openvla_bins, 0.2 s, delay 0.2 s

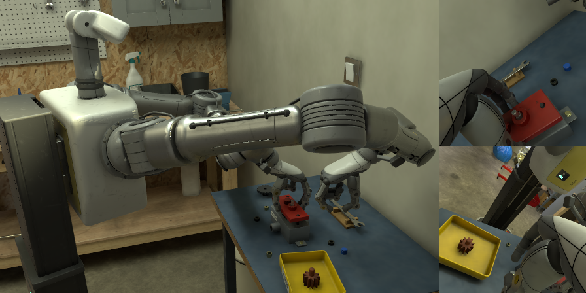R 286 154 1037, 4 93 37, -100 1 9, 10, tips 17 32 122, 18 69 124, 7 47 79, -11 44 71. L 200 167 1209, 3 93 37, -96 13 -24, 51, tips 13 -16 134, 26 -83 135, 7 -83 135, -11 -46 60. Base. Camera 692, -4 -93 -37

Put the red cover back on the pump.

128 128 128 128 128 128 26 128 128 128 128 128 128 128 128 128 128 128 128 129 132 130 128 128 128 89 128 128 129 128 128 128 128 128 128 128 128 128 128 128 128
